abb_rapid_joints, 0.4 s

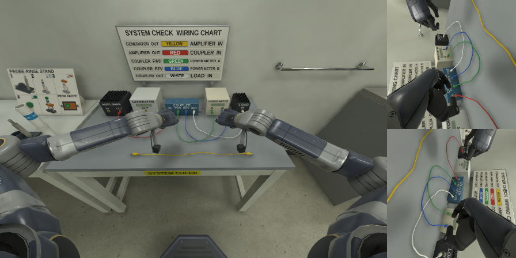R joints 52 79 -87 103 48 -48 -19, 597 -169 133, 64 -31 -71, 43 90 0, 11, tips 17 28 106, 17 66 108, 7 43 74, -10 40 66, -21 39 60. L joints 46 87 -93 103 43 -47 -3, 595 136 133, 63 32 -71, -45 89 0, 12, tips 17 -28 106, 17 -67 108, 7 -44 74, -10 -40 67, -21 -40 59. Torso joints 517. Base. Head 0 44. Camera 116 0 563, 72 0 -70, 0 -100 0
T_ROB_R: MoveAbsJ [51.8,79.1,-86.8,102.6,47.8,-48.3,-19.1], vmax, fine, tool0;
T_ROB_R: g_MoveTo 11.2;
T_ROB_R: Set_thumb [17.2,28.2,106.0];
T_ROB_R: Set_index [17.4,65.8,107.8];
T_ROB_R: Set_middle [6.6,43.1,73.8];
T_ROB_R: Set_ring [-10.1,39.8,66.0];
T_ROB_R: Set_little [-20.9,39.4,59.7];
T_ROB_L: MoveAbsJ [45.8,87.2,-93.4,102.8,43.3,-46.9,-3.5], vmax, fine, tool0;
T_ROB_L: g_MoveTo 12.1;
T_ROB_L: Set_thumb [17.3,-28.1,106.4];
T_ROB_L: Set_index [17.5,-66.5,107.7];
T_ROB_L: Set_middle [6.6,-43.9,73.8];
T_ROB_L: Set_ring [-9.7,-40.2,66.5];
T_ROB_L: Set_little [-21.3,-39.6,59.4];
Set_torso [517.4];
Set_base [0.0,0.0,0.0];
Set_head [0.1,44.0];

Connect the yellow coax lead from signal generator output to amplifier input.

T_ROB_R: MoveAbsJ [49.8,73.9,-87.1,110.1,28.5,-67.2,2.9], vmax, fine, tool0;
T_ROB_R: g_MoveTo 11.5;
T_ROB_R: Set_thumb [17.2,27.4,106.6];
T_ROB_R: Set_index [17.2,65.3,107.4];
T_ROB_R: Set_middle [6.6,43.1,73.9];
T_ROB_R: Set_ring [-10.3,39.9,65.9];
T_ROB_R: Set_little [-21.2,39.5,59.4];
T_ROB_L: MoveAbsJ [45.1,83.1,-93.7,109.7,29.4,-66.9,15.5], vmax, fine, tool0;
T_ROB_L: g_MoveTo 12.7;
T_ROB_L: Set_thumb [17.3,-27.4,106.8];
T_ROB_L: Set_index [17.4,-66.7,107.4];
T_ROB_L: Set_middle [6.6,-43.8,73.1];
T_ROB_L: Set_ring [-9.6,-40.2,65.8];
T_ROB_L: Set_little [-21.3,-38.6,59.4];
Set_base [0.2,0.0,0.0];
